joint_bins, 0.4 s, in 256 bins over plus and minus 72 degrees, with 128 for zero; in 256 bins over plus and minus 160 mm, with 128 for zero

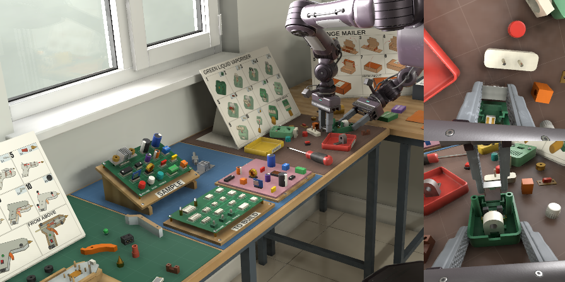R joints 61 48 -121 85 14 27 -125, 450 -84 758, 21 87 -45, 97 -23 -1, 65. L joints 83 6 -119 74 -60 1 57, 474 14 766, 0 0 -100, 97 -23 0, 30. Torso joints 742. Base. Camera -827 1508 1478, 75 -56 -36, -62 -78 -6

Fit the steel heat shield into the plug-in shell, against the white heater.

128 128 128 128 128 128 128 129 135 128 135 135 119 130 133 0 128 128 128 128
